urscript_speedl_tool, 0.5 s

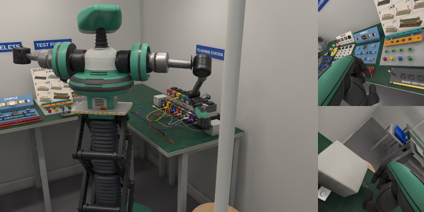R 267 723 1690, -3 100 -3, 49 -1 -87, 9, tips 18 30 106, 18 65 108, 6 43 74, -10 41 64, -22 40 58. L -608 516 1985, -1 100 -1, 93 0 -36, 8, tips 18 -31 107, 18 -64 108, 6 -44 75, -10 -40 66, -21 -39 59. Base. Camera 763, 0 32 95, 100 0 0

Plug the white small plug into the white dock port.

speedl(in_tool([-0.061, -0.113, -0.115, -0.01, 0.01, -0.56]), a=5) # right
rq_move(232) # right
set_thumb([0.000, 0.000, 0.000]) # right
set_index([0.000, 0.000, 0.000]) # right
set_middle([0.000, 0.000, 0.000]) # right
set_ring([0.000, -0.002, 0.003]) # right
set_little([-0.001, -0.002, 0.002]) # right
speedl(in_tool([0.000, 0.000, 0.000, 0.00, 0.00, 0.00]), a=5) # left
rq_move(232) # left
set_thumb([0.000, 0.000, 0.000]) # left
set_index([0.000, 0.000, 0.000]) # left
set_middle([0.000, 0.000, 0.000]) # left
set_ring([0.000, 0.000, 0.000]) # left
set_little([0.000, 0.000, 0.000]) # left
set_base([0.000, 0.000, 0.000])
